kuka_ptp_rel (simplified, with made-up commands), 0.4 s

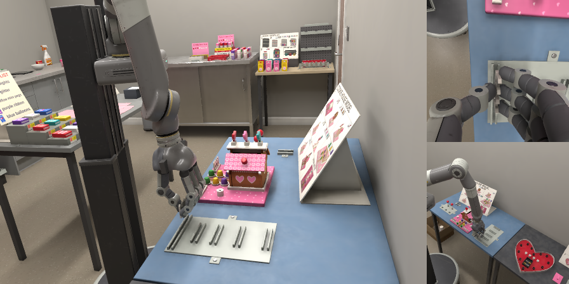R joints 76 56 9 114 -20 9 -42, 258 -426 67, 10 -2 -100, 96 -25 10, 0, tips 0 -13 175, 30 10 178, 0 9 178, -30 8 178. Torso joints 987. Base. Camera 410 -1261 546, -6 94 -34, 100 4 -9

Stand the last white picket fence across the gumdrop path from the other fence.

PTP_REL {A1 -12.14, A2 -2.75, A3 -4.44, A4 11.21, A5 6.21, A6 -10.99, A7 8.92}
